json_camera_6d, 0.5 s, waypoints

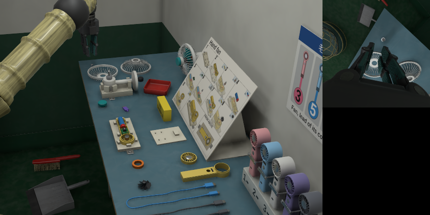R -321 -255 2047, -2 86 50, 84 -26 48, 22. Base. Camera 929, 2 -86 -51
{"arm": {"position": [-0.321, -0.255, 2.047], "rotation": [-0.548, -0.432, 0.717, 0.836, -0.259, 0.483], "gripper": 0.022}, "base": [0.000, 0.000, 0.000]}

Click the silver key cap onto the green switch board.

{"arm": {"position": [-0.329, -0.256, 2.096], "rotation": [-0.571, -0.430, 0.699, 0.821, -0.284, 0.496], "gripper": 0.022}, "base": [0.000, 0.000, 0.000]}
